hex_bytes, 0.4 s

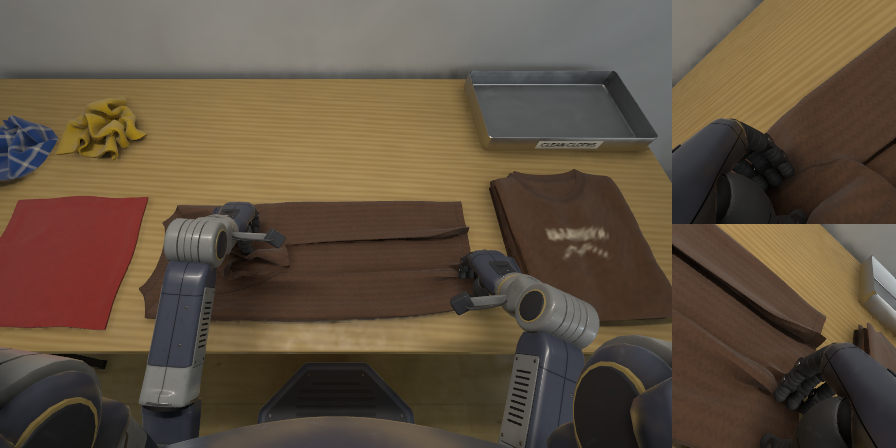R 262 627 219, 0 100 0, 0 0 100, 31, tips 15 24 124, 21 69 125, 4 70 125, -13 70 122, -28 72 109. L -179 623 321, 0 100 0, -1 0 -100, 31, tips 15 -24 124, 21 -70 125, 4 -70 126, -12 -70 122, -28 -73 109. Base. Head 0 60. Camera 1448, 0 87 50, 100 0 0

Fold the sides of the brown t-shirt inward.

7FE933805800800800AC98008008007FF80880C8008008008008008008008008008F098D802800800800AD5800800800800800800800800800800800800800800800800800800800800
